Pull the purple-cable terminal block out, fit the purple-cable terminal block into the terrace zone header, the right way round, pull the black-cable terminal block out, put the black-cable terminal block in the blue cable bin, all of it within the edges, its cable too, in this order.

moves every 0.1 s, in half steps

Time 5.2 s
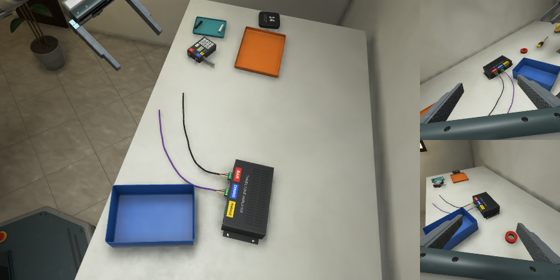C560 R490646246555551567570516430128e406595132 L465629385571549449436513424128e349642441

R497498501 L497498501500500500495
L503504495501498503500
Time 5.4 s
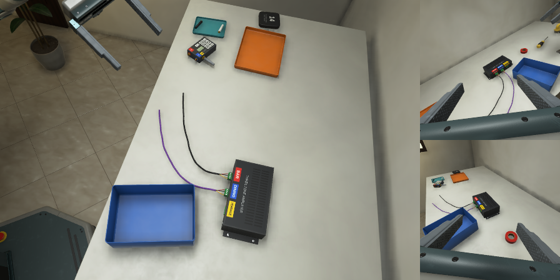C560 R490646246555551567570516430128e406595132 L465629385571549449436513424123e349642441

L511512485501496505483
L525528468503492511500
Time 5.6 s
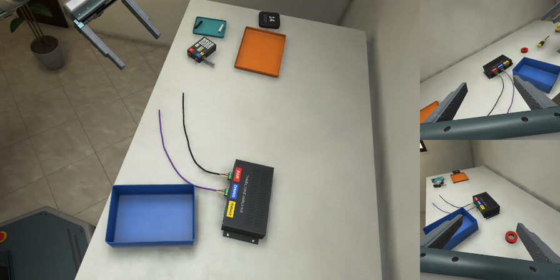C560 R490646246555551567570516430128e406595132 L466630384571550450437512423109e350642441

L540544451506488517483
L557558433508484523500
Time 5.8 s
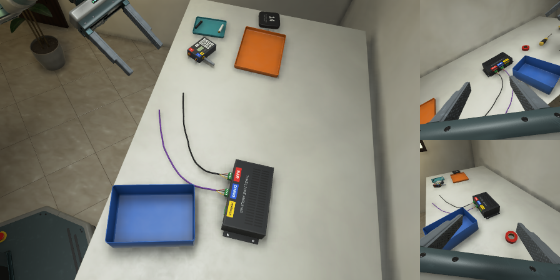C560 R490646246555551567570516430128e406595132 L470634380570554453439511421092e354642439

L567568423509482528483
L574576416510480531500
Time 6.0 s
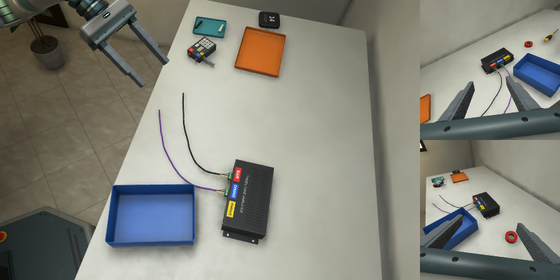C560 R490646246555551567570516430128e406595132 L476640373567561458442508419075e363642436

L573580413509478533483
L574580411510478531500
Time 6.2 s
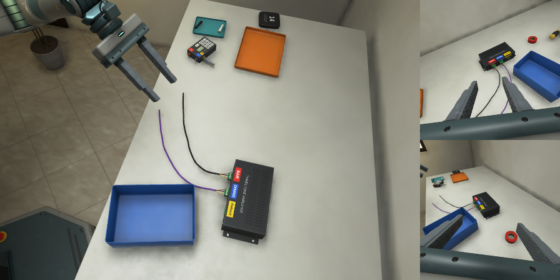C560 R490646246555551567570516430128e406595132 L482647366563568464447505415058e373642431

L573578413512478532483
L573578413512478532500
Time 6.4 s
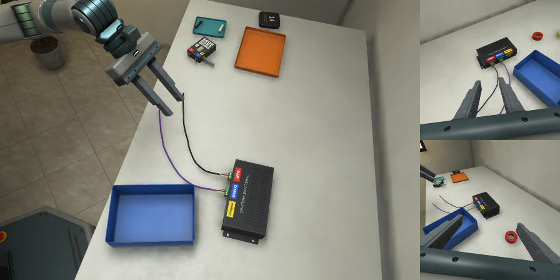C560 R490646246555551567570516430128e406595132 L488653359559575470452503413042e384642425

L573578413512478532500
L571578412511478534500
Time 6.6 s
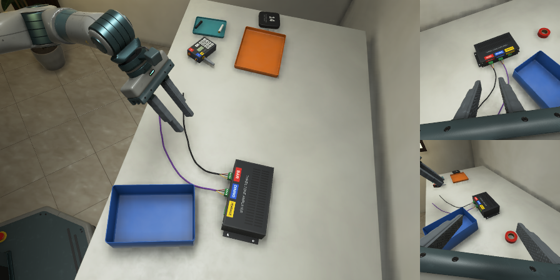C560 R490646246555551567570516430128e406595132 L495660352553581475457501410042e394641416

L571578412509478533500
L570576414510478531500
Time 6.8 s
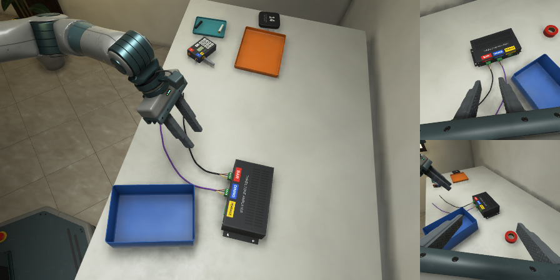C560 R490646246555551567570516430128e406595132 L501667344546587481462499407042e403639407

L569578413510478531500
L569576413510478531500
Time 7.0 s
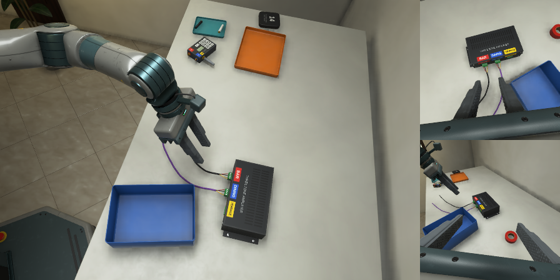C560 R490646246555551567570516430128e406595132 L507673337539591486468499405042e411638396

L568578414510478531500
L561586426508482526500
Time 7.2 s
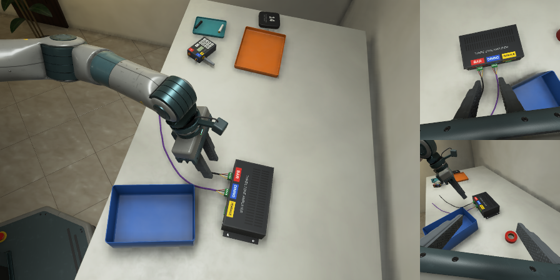C560 R490646246555551567570516430128e406595132 L512680330531595490474499403042e419635383

L550596446508488518500
L535600467504492509500
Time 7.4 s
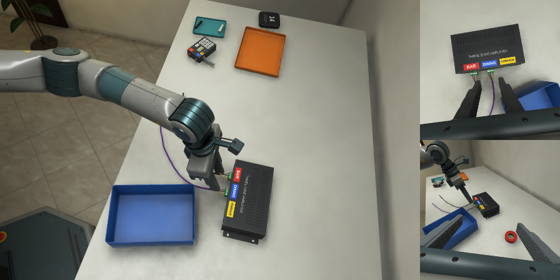C560 R490646246555551567570516430128e406595132 L517688325526596494477500403042e423634371

L525592484
L516576496
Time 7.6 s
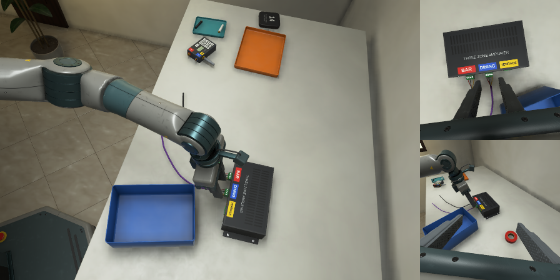C560 R490646246555551567570516430128e406595132 L519696324525597494479500402042e425636364

L510560499
L505540499
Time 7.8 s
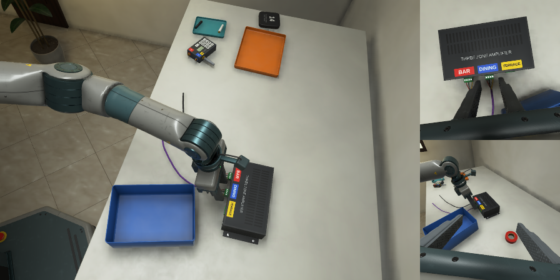C560 R490646246555551567570516430128e406595132 L520700324525597494479500402042e425638362

L501522498
hold
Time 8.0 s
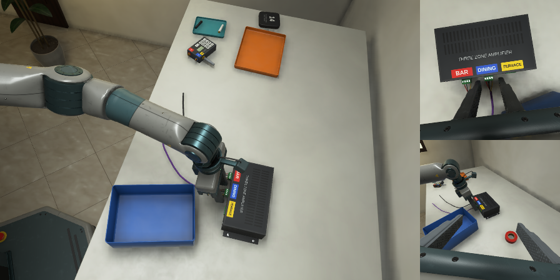C560 R490646246555551567570516430128e406595132 L520702323525597494479500402042e424639361

hold
hold
hold
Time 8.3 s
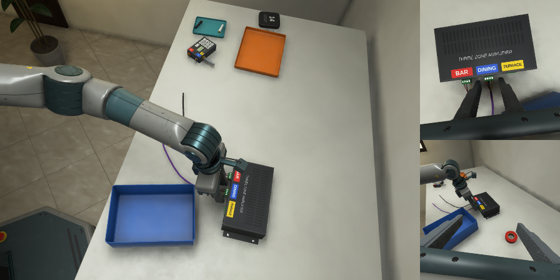C560 R490646246555551567570516430128e406595132 L520703323525597494479500402042e424639361

hold
L496496502
L494494503
hold
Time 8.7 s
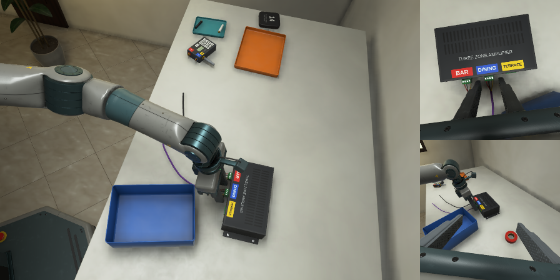C560 R490646246555551567570516430128e406595132 L520702324525597494479500402042e424639362

hold
hold
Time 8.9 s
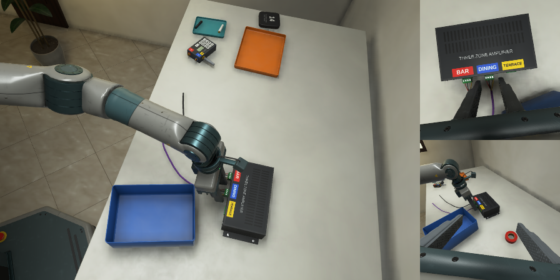C560 R490646246555551567570516430128e406595132 L520702324525597494479500402042e424639362

hold
L504502498
L506506497
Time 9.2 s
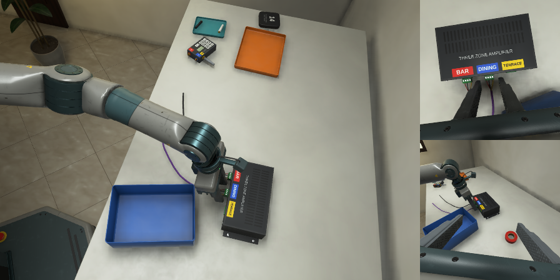C560 R490646246555551567570516430128e406595132 L520702324525597494479500402042e424639362

L506506497
L503502499
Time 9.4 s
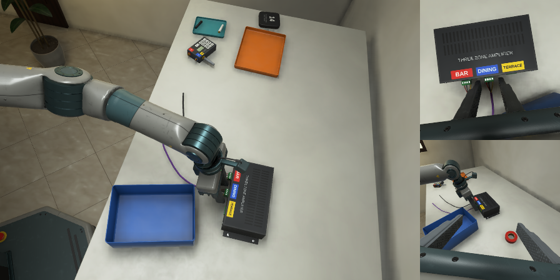C560 R490646246555551567570516430128e406595132 L521703323525597494479500402042e425639360

hold
hold
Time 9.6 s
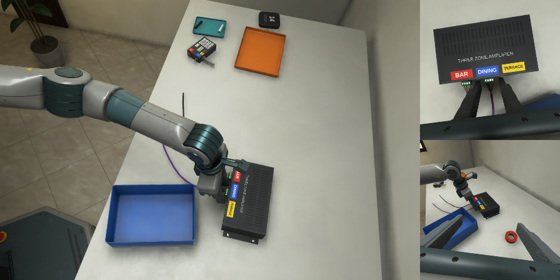C560 R490646246555551567570516430128e406595132 L521703323525597494479500402042e425638360

hold
L497496501500500500460
hold
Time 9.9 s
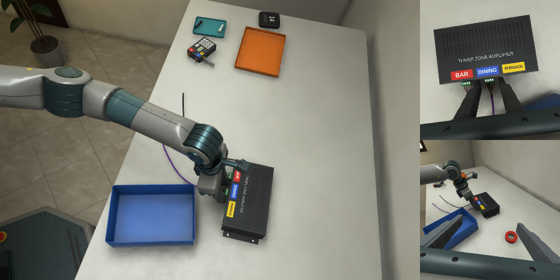C560 R490646246555551567570516430128e406595132 L521703323525597494479500402033e425638360

hold
hold
hold
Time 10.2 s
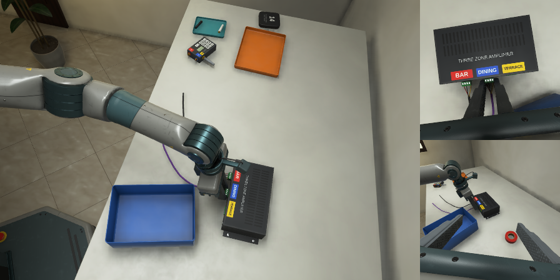C560 R490646246555551567570516430128e406595132 L521703323525597494479500402020e425638359

hold
L492498502502500501500
L486500504
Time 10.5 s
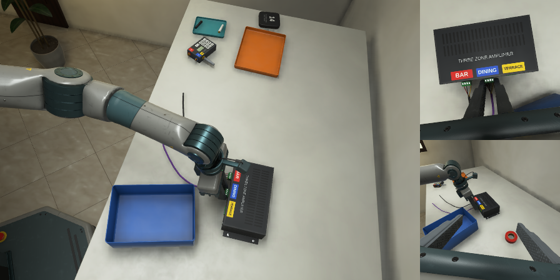C560 R490646246555551567570516430128e406595132 L521703323525597494479500402020e425638359

L479500504501500503500
L474500506
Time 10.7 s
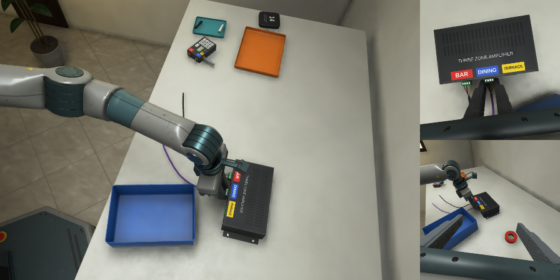C560 R490646246555551567570517430128e406595132 L521703323526596495479500402020e425639360

L468500507
L461498508
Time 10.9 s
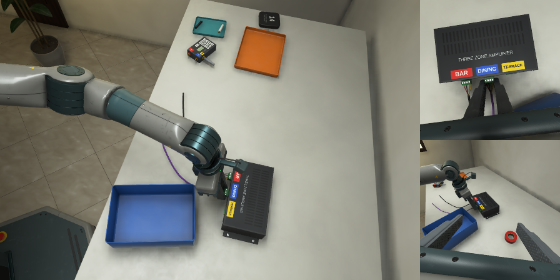C560 R490646246555551567570517430128e406595132 L520703323526596494479500402020e424640362

L458498508501500503500
R495496501 L464498507
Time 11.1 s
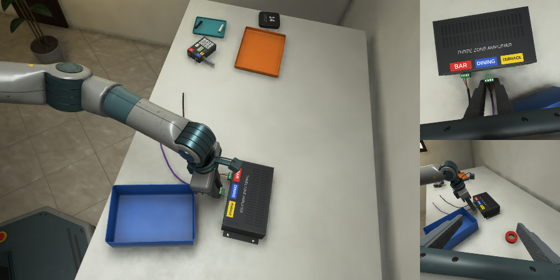C560 R489646246555551567570516430128e406595132 L516703325525597495479500402020e423641365

hold
L490500501
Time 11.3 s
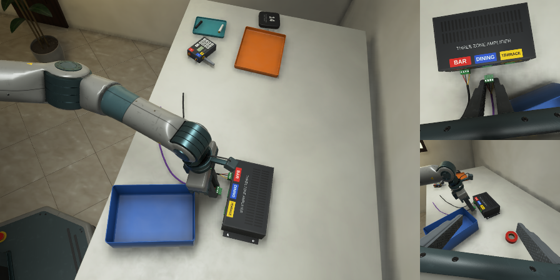C560 R490646246555551567570516430128e406595132 L515703325525597495479500402020e422642367

R500500500
hold
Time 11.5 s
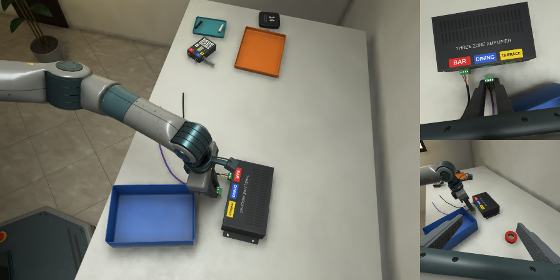C560 R490646246555551567570517430128e406595132 L515703325525597495479500402020e422642368

hold
L498496492
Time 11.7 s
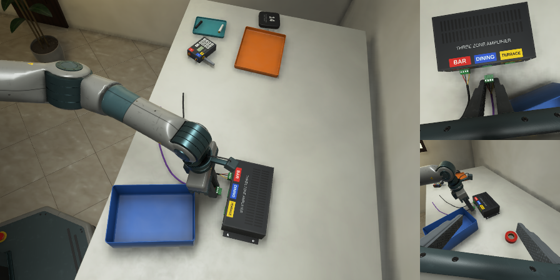C560 R490646246555551567570516430128e406595132 L515703325525597495479500402020e422642368

L498498480
L498498460e504506465
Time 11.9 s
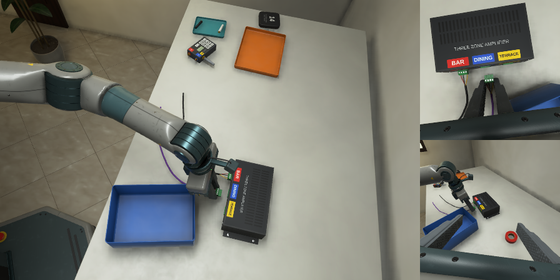C560 R490646246555551567570516430128e406595132 L515703323525597494479500402020e422642367

L496498447
L494496441
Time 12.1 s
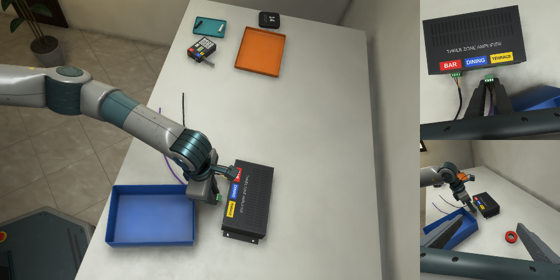C560 R490646246555551567570516430128e406595132 L515703318525597494479500402020e423643364

L497496445
L502496460
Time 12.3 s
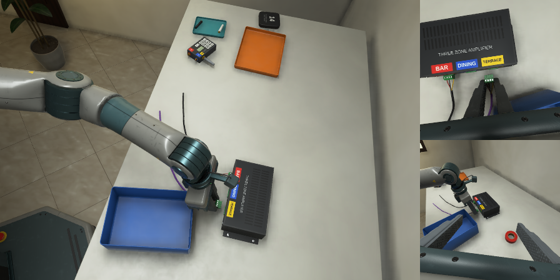C560 R490646246555551567570516430128e406595132 L514703314525597495479500402020e423643361

L506498473
L505496487
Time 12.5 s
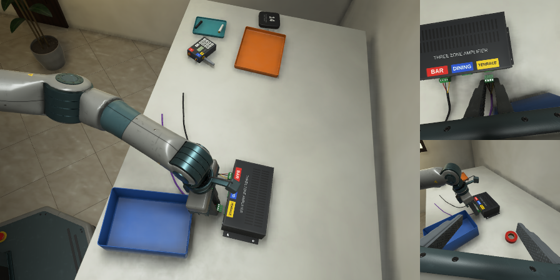C560 R490646246555551567570516430128e406595132 L515703312525597495479500402020e424642358

L501498494498500499500
hold
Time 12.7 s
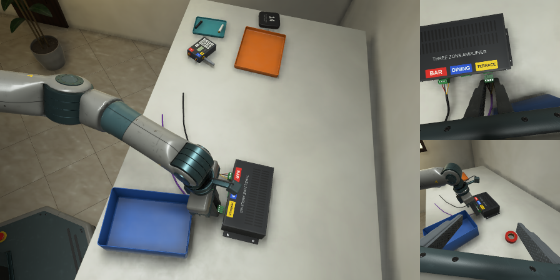C560 R490646246555551567570516430128e406595132 L516703311525597494479500402020e424642357

hold
L500496500
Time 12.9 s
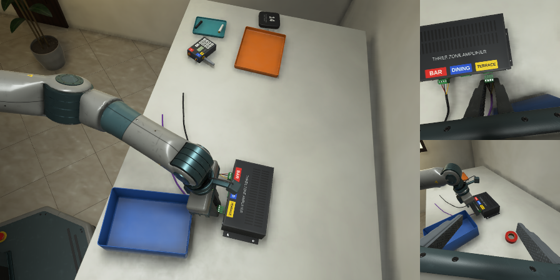C560 R490646246555551567570516430128e406595132 L516703311525597494479500402020e424642357

L503496499
L505496499
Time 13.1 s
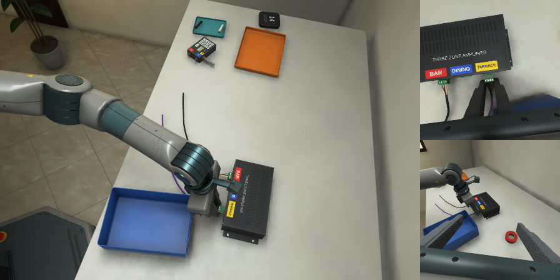C560 R490646246555551567570516430128e406595132 L516703311525597494479499402020e424642357

L508496498
L510496499499500497500
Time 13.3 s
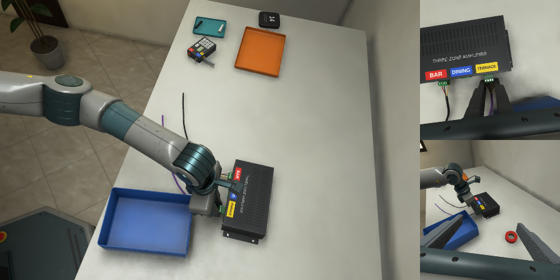C560 R490646246555551567570516430128e406595132 L517703311525597494479499402020e425641356

L514496496
L516494496499500495500
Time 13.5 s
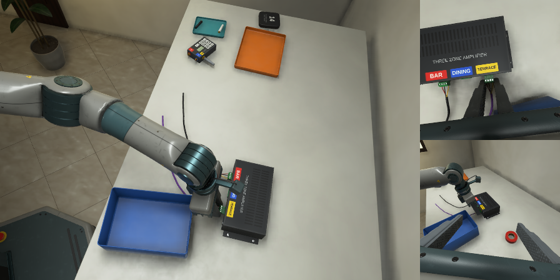C560 R490646246555551567570516430128e406595132 L517703311525597494479499402020e425641355

L519494495500500493500
L522494494498500492500
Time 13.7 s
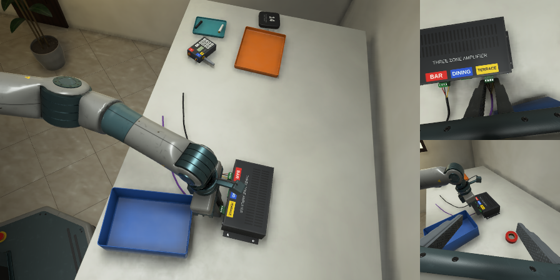C560 R489646246555551567570516430128e406595132 L517703311525597494479499402020e425640354

L525494493
L525494493
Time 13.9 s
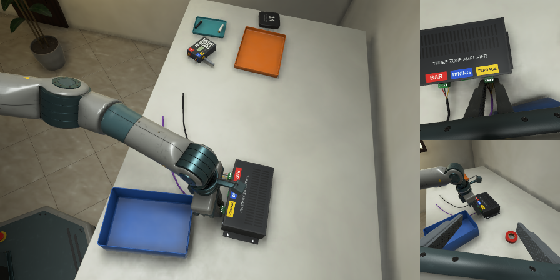C560 R489646246555551567570516430128e406595132 L518703311525597494479499402020e425640353

hold
hold
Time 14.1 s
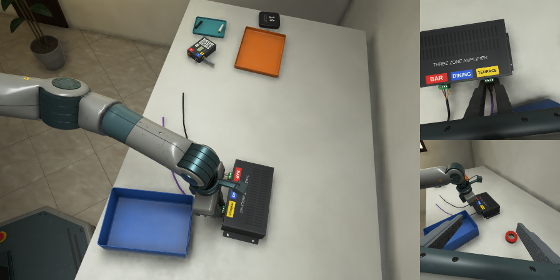C560 R489646246555551567570516430128e406595132 L519703311525597494479499402020e425639352

hold
L509494496
L503494499499500495500
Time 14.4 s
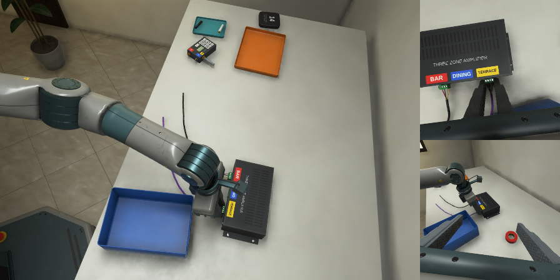C560 R489646246555551567570516430128e406595132 L519703311525597494479499402020e425639352

L497496501499500497500
L493496500500500500500
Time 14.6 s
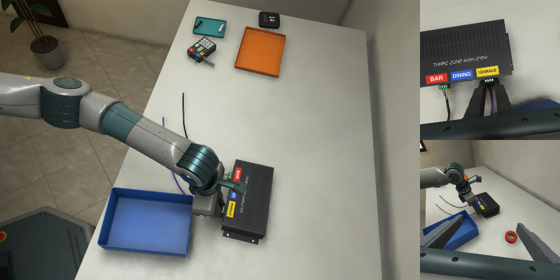C560 R490646246555551567570516430128e406595132 L519703311525597494479499402020e425640353

L493496500
R495496501
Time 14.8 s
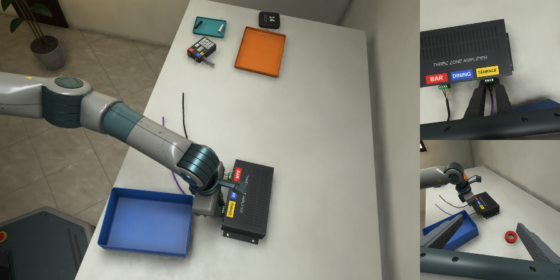C560 R490646246555551567570517430128e406595132 L519703311525597494479499402020e425640354

hold
hold
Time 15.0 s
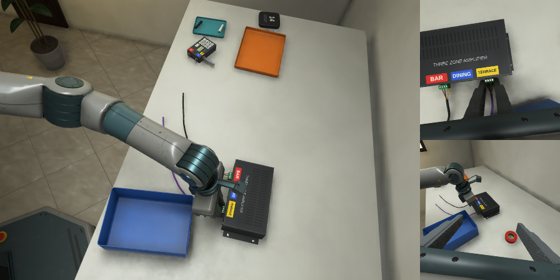C560 R490646246555551567570516430128e406595132 L519703311525597494479499402020e425640354

L495496501
L497496501500500500512
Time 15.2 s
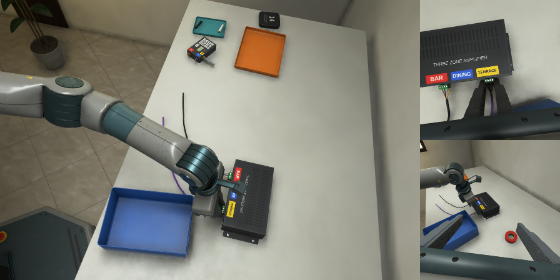C560 R490646246555551567570516430128e406595132 L519703311525597494479499402022e425640354

hold
L500498500
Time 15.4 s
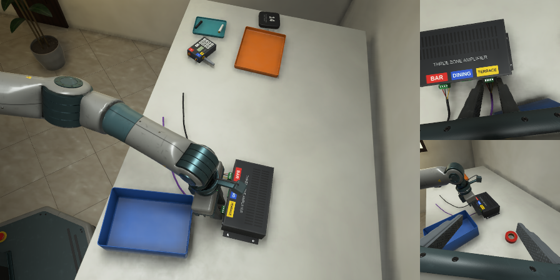C560 R490646246555551567570516430128e406595132 L518703311525597494479499402032e425640354

hold
L498496499
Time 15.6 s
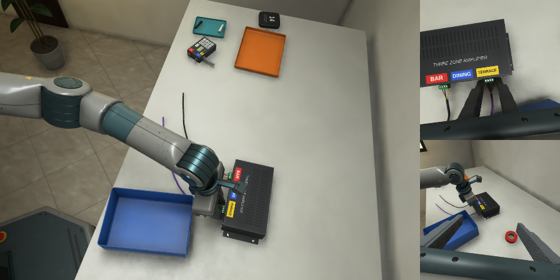C560 R490646246555551567570516430128e406595132 L519703311525597494479499402032e425640353

L495482501
L491466504
